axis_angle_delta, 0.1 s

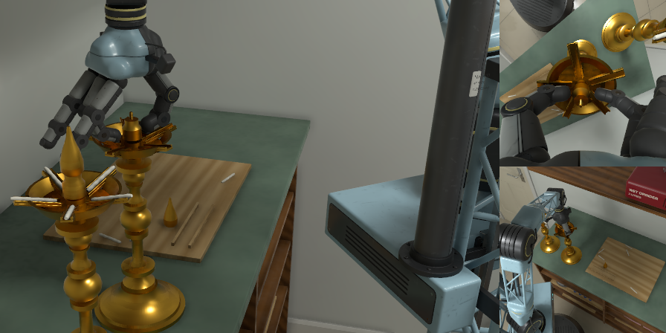R 291 532 335, 0 0 -100, -31 95 0, 39, tips 0 -33 157, 30 125 157, 0 30 160, -30 125 157. Base. Camera -689 796 756, 81 -39 -43, -42 -91 3

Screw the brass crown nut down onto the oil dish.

position: 0.1 0.0 0.0; rotation: -0.59 -0.32 0.74 0.2; gripper: 3.9; thumb: 0.0 0.0 0.0; index: 0.0 0.0 0.0; middle: 0.0 0.0 0.0; ring: 0.0 0.1 -0.1
base: 0.0 0.0 0.0
